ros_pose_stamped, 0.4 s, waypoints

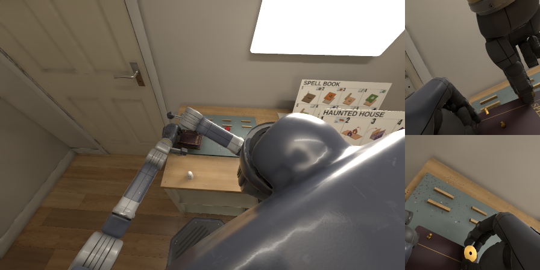R 451 -340 69, 1 0 -100, 50 -86 0, 17, tips 15 32 124, 24 64 125, 6 64 125, -10 42 56, -22 42 51. L 515 -272 61, 27 -58 -77, -60 52 -61, 0, tips 21 -44 80, 17 -47 124, 6 -43 74, -10 -40 66, -22 -39 60. Base. Head -41 52. Camera 90 -52 627, 46 -41 -79, -66 -75 0
right_pose: {position: {x: 0.4512, y: -0.3398, z: 0.0694}, orientation: {x: -0.965, y: -0.261, z: -0.003, w: 0.001}}
right_gripper: {position: 0.0165}
right_thumb: {thumb_x: 0.0150, thumb_y: 0.0322, thumb_z: 0.1236}
right_index: {index_x: 0.0242, index_y: 0.0635, index_z: 0.1250}
right_middle: {middle_x: 0.0059, middle_y: 0.0640, middle_z: 0.1246}
right_ring: {ring_x: -0.0101, ring_y: 0.0424, ring_z: 0.0560}
right_little: {little_x: -0.0219, little_y: 0.0417, little_z: 0.0510}
left_pose: {position: {x: 0.5151, y: -0.2720, z: 0.0613}, orientation: {x: -0.354, y: 0.871, z: -0.341, w: 0.019}}
left_gripper: {position: 0.0000}
left_thumb: {thumb_x: 0.0208, thumb_y: -0.0439, thumb_z: 0.0803}
left_index: {index_x: 0.0173, index_y: -0.0471, index_z: 0.1242}
left_middle: {middle_x: 0.0062, middle_y: -0.0433, middle_z: 0.0745}
left_ring: {ring_x: -0.0101, ring_y: -0.0401, ring_z: 0.0663}
left_little: {little_x: -0.0224, little_y: -0.0391, little_z: 0.0599}
base: {forward: 0.0000, left: 0.0000, turn_left: 0.000}
head: {pan: -0.720, tilt: 0.902}

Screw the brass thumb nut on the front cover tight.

right_pose: {position: {x: 0.4518, y: -0.3400, z: 0.0698}, orientation: {x: -0.965, y: -0.262, z: -0.001, w: 0.001}}
right_gripper: {position: 0.0209}
right_thumb: {thumb_x: 0.0147, thumb_y: 0.0291, thumb_z: 0.1238}
right_index: {index_x: 0.0242, index_y: 0.0666, index_z: 0.1250}
right_middle: {middle_x: 0.0059, middle_y: 0.0671, middle_z: 0.1247}
right_ring: {ring_x: -0.0094, ring_y: 0.0418, ring_z: 0.0561}
right_little: {little_x: -0.0216, little_y: 0.0417, little_z: 0.0509}
left_pose: {position: {x: 0.5152, y: -0.2713, z: 0.0581}, orientation: {x: -0.353, y: 0.871, z: -0.340, w: 0.021}}
left_gripper: {position: 0.0002}
left_thumb: {thumb_x: 0.0207, thumb_y: -0.0440, thumb_z: 0.0802}
left_index: {index_x: 0.0164, index_y: -0.0467, index_z: 0.1241}
left_middle: {middle_x: 0.0065, middle_y: -0.0431, middle_z: 0.0744}
left_ring: {ring_x: -0.0102, ring_y: -0.0401, ring_z: 0.0662}
left_little: {little_x: -0.0222, little_y: -0.0390, little_z: 0.0605}
base: {forward: -0.0004, left: 0.0001, turn_left: 0.001}
head: {pan: -0.706, tilt: 0.901}
